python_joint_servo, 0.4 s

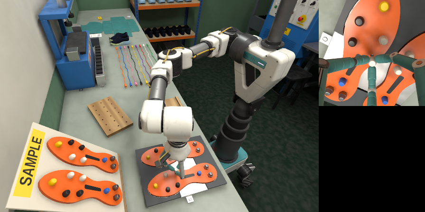R joints 94 -6 -83 53 -92 99 -20, 561 182 895, -9 -4 -100, -18 -98 5, 11, tips 0 -11 199, 11 6 199, -10 6 199. Torso joints 276. Base. Camera 777 452 1529, -34 -66 -67, -90 44 2
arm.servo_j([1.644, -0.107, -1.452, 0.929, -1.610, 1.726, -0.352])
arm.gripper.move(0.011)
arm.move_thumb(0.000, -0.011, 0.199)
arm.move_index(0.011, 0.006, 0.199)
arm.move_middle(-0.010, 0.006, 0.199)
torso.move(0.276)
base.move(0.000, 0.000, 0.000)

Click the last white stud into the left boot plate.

arm.servo_j([1.628, -0.106, -1.461, 0.928, -1.618, 1.712, -0.355])
arm.gripper.move(0.000)
arm.move_thumb(0.000, -0.004, 0.197)
arm.move_index(0.001, 0.000, 0.195)
arm.move_middle(0.000, 0.000, 0.195)
